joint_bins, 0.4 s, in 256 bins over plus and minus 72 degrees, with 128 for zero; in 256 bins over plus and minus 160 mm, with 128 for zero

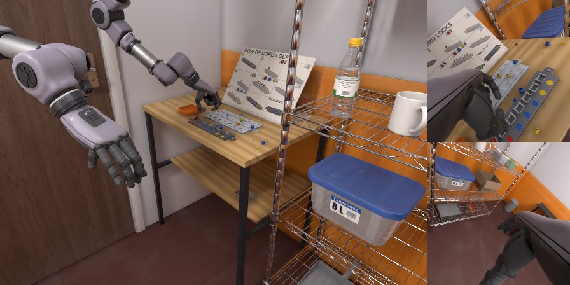R joints -58 0 137 0 -42 0, 167 -271 969, 0 0 -100, 100 0 0, 96, tips 15 -12 123, 26 105 124, 5 106 125, -16 106 122, -40 102 103. L joints -54 5 108 -43 -34 77, 131 347 871, 0 0 -100, -77 -64 0, 9, tips 15 -30 109, 22 -63 110, 5 -43 74, -11 -40 66, -27 -38 60. Torso joints 638. Base. Camera 524 -649 1273, -31 83 -45, 94 34 -1

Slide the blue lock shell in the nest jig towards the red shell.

128 128 128 128 128 128 255 128 128 128 128 128 128 128 128 128 128 128 128 128 128 128 141 127 123 147 133 92 22 128 128 128 128 128 128 128 128 128 128 128 128 128 128 128 128 128 128 128
